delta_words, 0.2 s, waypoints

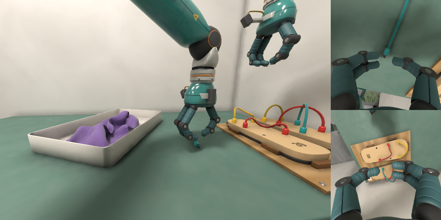R 291 -61 341, 0 100 1, 6 -1 100, 24, tips 0 -21 130, 12 20 130, -12 20 131. L 91 137 288, 0 100 -1, 92 1 40, 24, tips 0 21 129, 12 -20 130, -12 -20 131. Base. Camera 160, 0 20 98, 100 0 0

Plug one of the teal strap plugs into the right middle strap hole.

R right 0 open 1t500500500i500501500m500500500 L right 1 down 21 open 1t500500501i500500500m500500500 B500500500
